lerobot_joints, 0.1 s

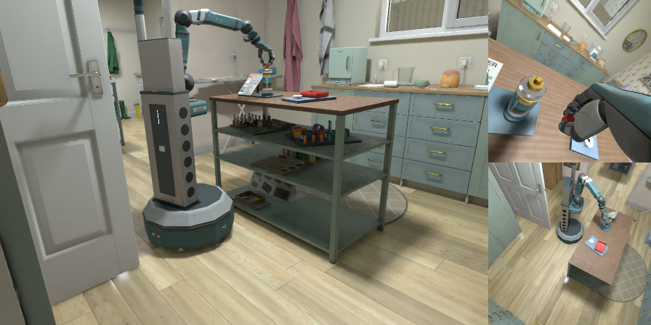R joints 43 -2 106 39 1, 429 -327 1027, 1 0 -100, 72 -69 0, 13, tips 16 36 123, 20 62 124, 3 65 124. Torso joints 460. Base. Camera -1295 -1372 1050, 77 55 -30, 57 -82 -4
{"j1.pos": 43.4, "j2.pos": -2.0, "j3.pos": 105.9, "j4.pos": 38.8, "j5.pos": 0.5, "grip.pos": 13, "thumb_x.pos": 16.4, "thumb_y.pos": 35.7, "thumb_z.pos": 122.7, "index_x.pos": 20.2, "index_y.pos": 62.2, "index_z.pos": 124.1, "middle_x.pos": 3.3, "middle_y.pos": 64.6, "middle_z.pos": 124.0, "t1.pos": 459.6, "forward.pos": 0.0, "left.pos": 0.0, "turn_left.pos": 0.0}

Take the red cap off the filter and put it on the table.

{"j1.pos": 45.5, "j2.pos": -1.1, "j3.pos": 112.8, "j4.pos": 31.2, "j5.pos": -0.2, "grip.pos": 0, "thumb_x.pos": 17.9, "thumb_y.pos": 63.2, "thumb_z.pos": 110.2, "index_x.pos": 19.8, "index_y.pos": 43.7, "index_z.pos": 116.7, "middle_x.pos": 4.4, "middle_y.pos": 52.0, "middle_z.pos": 118.5, "t1.pos": 459.6, "forward.pos": 0.0, "left.pos": 0.0, "turn_left.pos": 0.0}
